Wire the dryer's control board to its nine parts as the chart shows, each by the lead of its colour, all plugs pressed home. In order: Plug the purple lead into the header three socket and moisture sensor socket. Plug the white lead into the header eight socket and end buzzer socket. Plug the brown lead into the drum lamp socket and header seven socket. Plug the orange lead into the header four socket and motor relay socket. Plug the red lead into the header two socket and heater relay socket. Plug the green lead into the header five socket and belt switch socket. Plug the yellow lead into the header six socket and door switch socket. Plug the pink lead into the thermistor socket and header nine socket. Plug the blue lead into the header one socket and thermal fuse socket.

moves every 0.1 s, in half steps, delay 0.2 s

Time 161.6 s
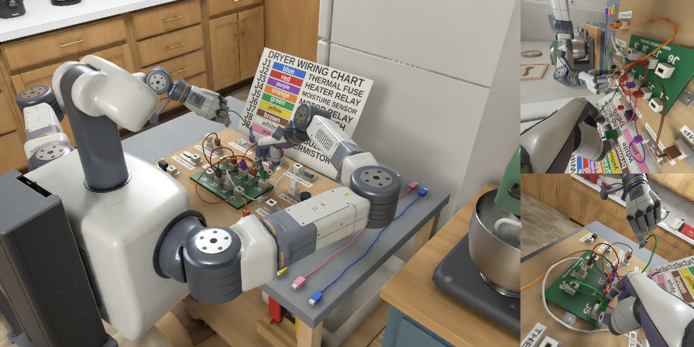C534 R500682516483598488428496570003t517534624i516560624m507545562r490543556l478541551e553638430 L471661554554565554429500571004t516467625i516440625m506456565r490458558l479459553e351636528

hold
hold
hold
hold
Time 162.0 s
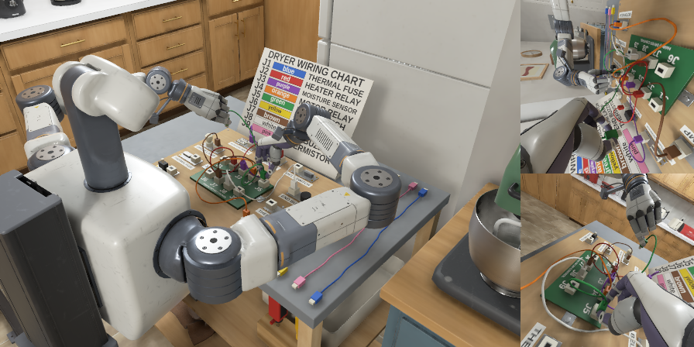C534 R500682516483598488428496570003t517534624i516560624m507545562r490543556l478541551e553638430 L471661554554565554429500571004t516467625i516440625m506456565r490458558l479459553e351636528

R499502499499502496500t500514495i502488496
R499502499499502490500t500517494i502485495
R499504499
R500508497i502484494
R501510499
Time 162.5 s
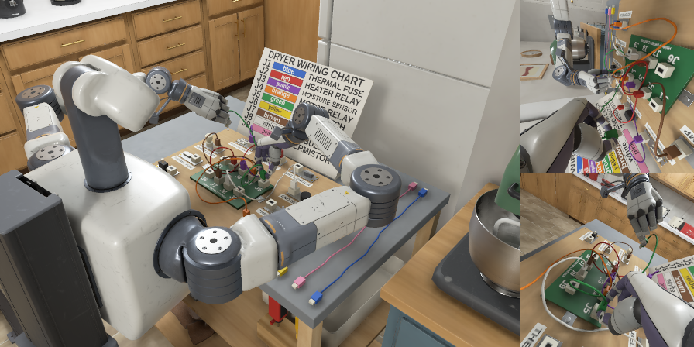C534 R500682516486598487429499570003t517535624i516560625m507545562r490543556l478541551e553637430 L471661554554565554429500571004t516467625i516440625m506456565r490458558l479459553e351636528

R500510500
R501510501500500500500
R500510500
R501510499
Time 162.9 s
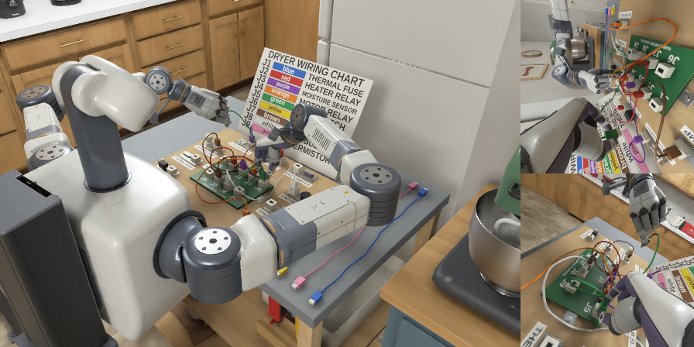C534 R500682516487598488429499570003t516535624i516560625m507545562r490543556l478541551e553636430 L471661554554565554429500571004t516467625i516440625m506456565r490458558l479459553e351636528

R501510499500500500500
hold
hold
R500508500500500500500
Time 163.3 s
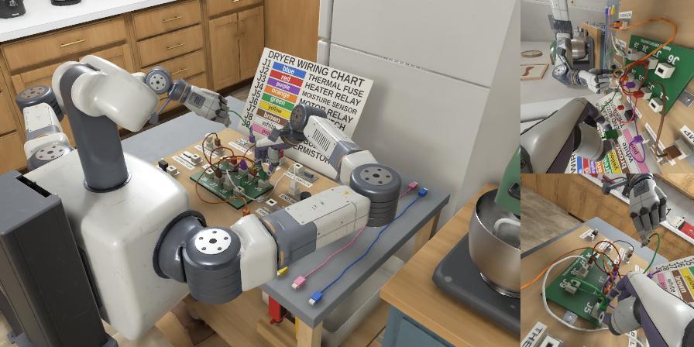C534 R500683516487598488429499570003t516535624i516560625m507545562r490543556l478541551e553637430 L470661554554565554429500571004t516467625i516440625m506456565r490458558l479459553e351636528

Rt501525490i504476490m500500501
R503510500499500501500t502530486i506471486
R503510500497500503500
R500510500498500504500t502530486i503470485
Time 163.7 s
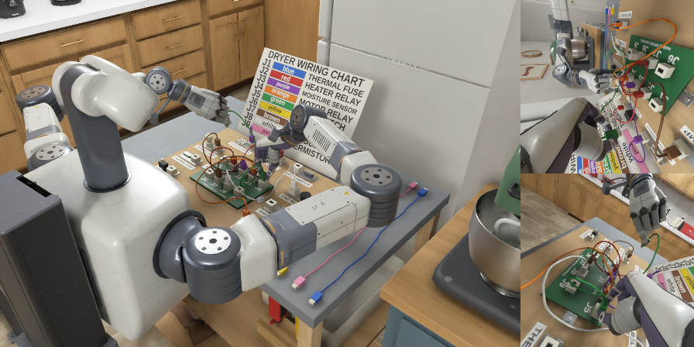C534 R500683516487598488429499571003t516535624i517560625m507545562r490543556l478541551e553637430 L470661554554565554429500571004t516467625i516440625m506456565r490458558l479459553e351636528

R501512499
R501516499500500503500
R501520499500500503500 Lt501493498i500505499m500500501
R501522499501500504500
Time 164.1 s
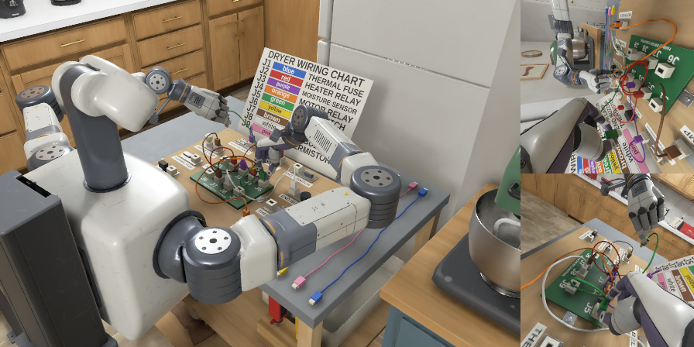C534 R500683516485598488429498571002t516536624i516560625m507545563r490543556l478541551e553638430 L470661554554565554429500571004t516467625i516440625m506456565r490458558l479459553e351636528

R501524499
R501526499501500501500
R501524499501496501500e502510496
R499522496500492503500e498508504
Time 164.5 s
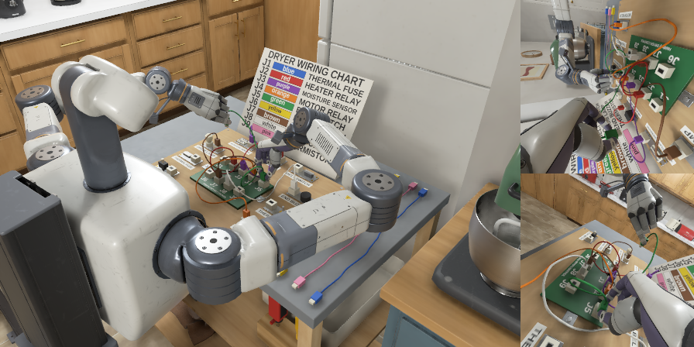C534 R500684515483598489429495571002t516536624i516560625m507545563r490543556l478541551e554639429 L470661554554565554429500571004t516466624i515439626m507456566r490458558l479459553e351636528

R500522497499496501500e498508504
R500522497497506500500e503504494
R500520497499510499500
hold
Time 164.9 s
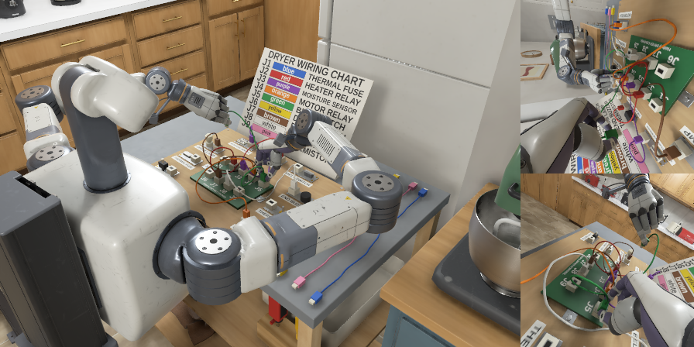C534 R500685516482598490428493569001t516536623i516560625m507545563r490543556l478541551e554640429 L470661554554565554429500571004t516466624i515439626m507456566r490458558l479459553e351637528

hold
hold
R499516499496498498500t502522491i503476490
R499510501494498497500t501508498i501492498
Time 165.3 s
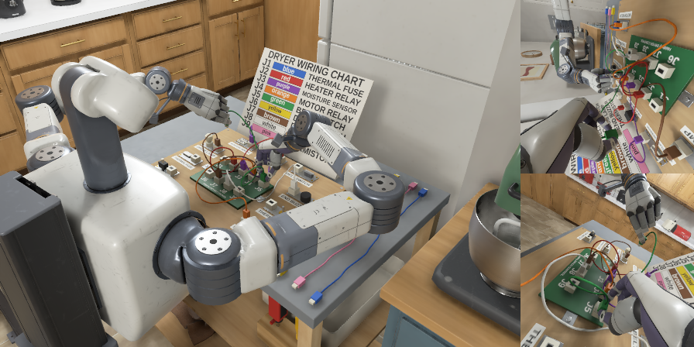C534 R500685516481598491431493572001t516536623i516560625m507545563r490543556l478541551e554639427 L470661554554565554429500571004t516466624i515439626m507456566r490458558l479459553e351637528

R496504501493496495500t500499500i499501500 Lt500495499i501507498
R494500500493494495500t498497500i496503500
R497500500
Ri499501500
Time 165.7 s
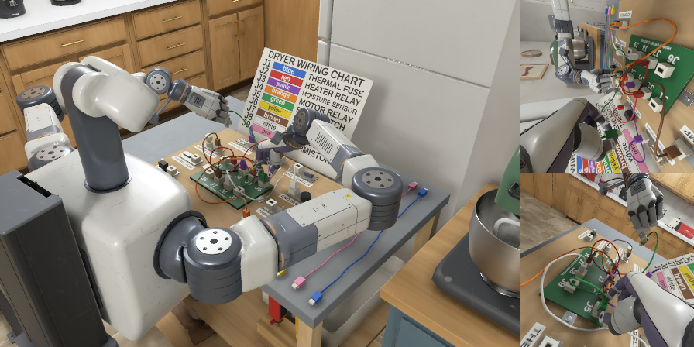C534 R500684516484598488430497571004t516534624i518562625m507545563r490543556l478541551e554638429 L471661554554565554429500571004t516466624i515439626m507456566r490458558l479459553e351637528

Ri499499500
R500498500
hold
hold
Ri500499499
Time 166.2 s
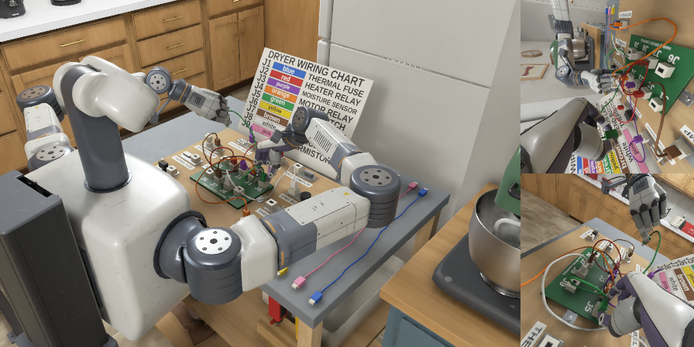C534 R500684516485598487429498570006t516533623i517563626m507545563r490543556l478541551e553638430 L471661554554565554429500571004t516467625i515440625m507456566r490458558l479459553e351637528

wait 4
R501494501
R503484503
R504468504
R506454503i499499500 L501500499
